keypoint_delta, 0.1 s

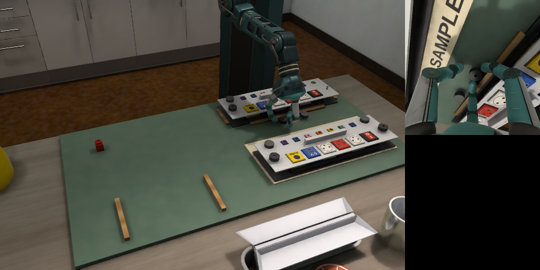R 261 674 967, 0 100 0, -34 0 94, 40, tips 0 -28 152, 24 14 153, -25 14 152. Base. Camera 1457, 0 61 79, 100 1 0

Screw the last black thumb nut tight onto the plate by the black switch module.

R500504500502500496499500504t500501500i500500500m500500500 B500500500
